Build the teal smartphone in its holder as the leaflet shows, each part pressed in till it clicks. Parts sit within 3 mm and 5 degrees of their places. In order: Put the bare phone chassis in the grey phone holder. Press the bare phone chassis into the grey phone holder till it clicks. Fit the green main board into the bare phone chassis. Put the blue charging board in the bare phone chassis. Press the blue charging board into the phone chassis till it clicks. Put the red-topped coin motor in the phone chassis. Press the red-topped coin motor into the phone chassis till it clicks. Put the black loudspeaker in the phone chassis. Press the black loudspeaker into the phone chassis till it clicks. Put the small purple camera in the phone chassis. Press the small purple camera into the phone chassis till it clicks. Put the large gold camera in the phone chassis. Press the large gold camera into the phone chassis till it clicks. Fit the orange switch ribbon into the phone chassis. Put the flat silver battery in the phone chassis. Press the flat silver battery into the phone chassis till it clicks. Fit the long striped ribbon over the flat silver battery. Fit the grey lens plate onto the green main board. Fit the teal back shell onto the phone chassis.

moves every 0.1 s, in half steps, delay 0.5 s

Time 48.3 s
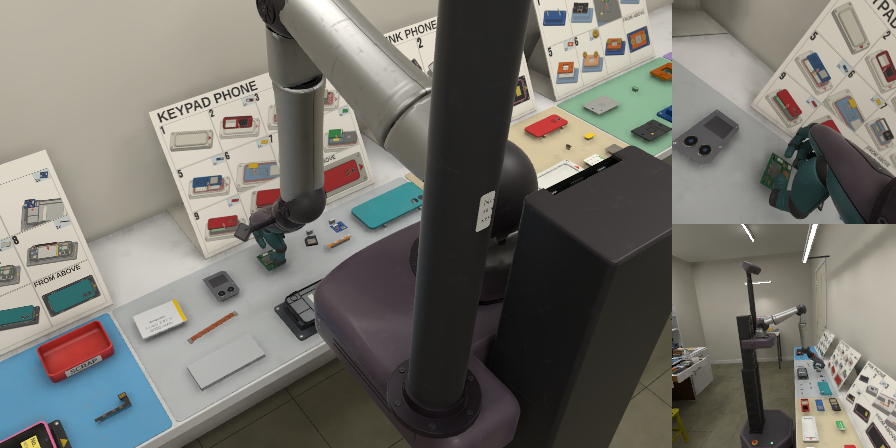C541 R463723483499600502442498582014t518527607i517567608m506544574r490540566l478539560e486584455

Rt500505499i501495500
hold
hold
Rt500501500i500495500
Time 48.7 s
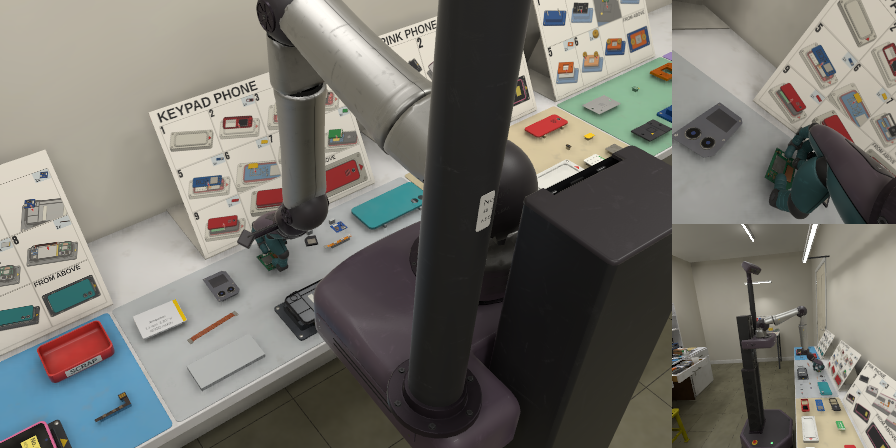C541 R464726482499600502442498582014t518527607i517567608m506544574r490540566l478539560e486587456

Rt500499500i500499500
Rt500501499i500497499m500500499r500500499l501500499
Rt500504497i501495497m500500497r500500497l501500497
hold
Rt500506497i501493497m500500497r500500497l501500497
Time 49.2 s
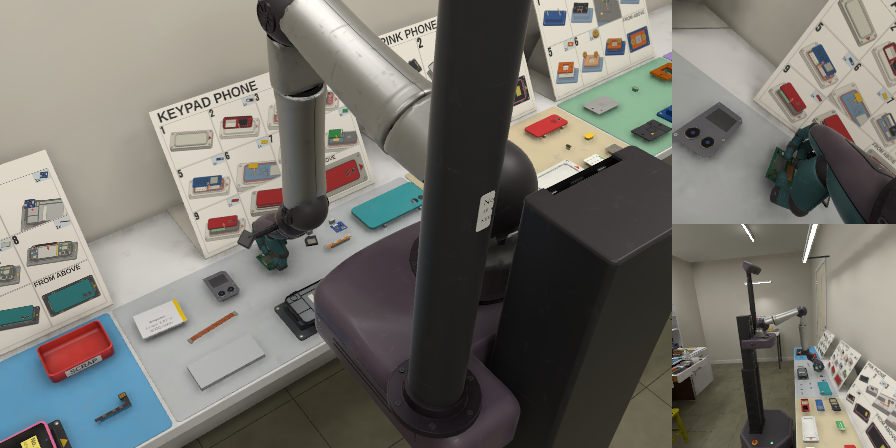C541 R464726482499600502442498582008t518530606i518563608m506544574r490540566l478539560e486587456

R500496498t500506498m500500497r500500497l501500497
R500490498m500500497
R502482498500496502500m500500497r500500497l500500498
R507478497500488502500m500500497r500500497l500500498
R513474497500480500500
